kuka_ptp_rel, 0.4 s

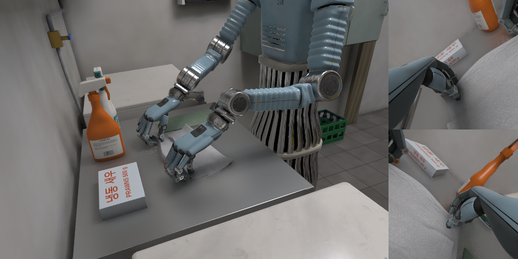R joints 40 5 -43 64 -4 -50 47, 605 77 16, 0 0 -100, 98 21 0, 12, tips 17 74 127, 25 103 128, 6 103 127, -11 104 123, -28 105 106. L joints 12 19 2 88 11 -50 10, 569 295 17, 0 0 -100, -99 -11 0, 16, tips 16 -70 127, 25 -103 127, 7 -103 127, -11 -104 123, -28 -106 106. Torso joints 475. Camera 708 889 479, -25 -84 -47, -94 33 -8

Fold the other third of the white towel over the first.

R: PTP_REL {A1 -1.10, A2 0.49, A3 -0.16, A4 2.10, A5 -0.41, A6 -0.98, A7 0.05}
R: GRIP(0.0)
R: SET_thumb({thumb_x -0.8, thumb_y 5.3, thumb_z -0.1})
R: SET_index({index_x 0.1, index_y -7.6, index_z 0.0})
R: SET_middle({middle_x 0.0, middle_y -6.5, middle_z -0.1})
R: SET_ring({ring_x 0.0, ring_y -6.3, ring_z 0.1})
R: SET_little({little_x 0.8, little_y -7.5, little_z 0.0})
L: PTP_REL {A1 -1.25, A2 -0.09, A3 0.01, A4 1.77, A5 -0.15, A6 -0.49, A7 0.14}
L: GRIP(3.9)
L: SET_thumb({thumb_x -0.1, thumb_y -3.4, thumb_z 0.3})
L: SET_index({index_x 0.0, index_y 6.4, index_z 0.0})
L: SET_middle({middle_x 0.0, middle_y 6.4, middle_z -0.1})
L: SET_ring({ring_x 0.0, ring_y 6.3, ring_z 0.1})
L: SET_little({little_x -0.5, little_y 6.4, little_z 0.0})
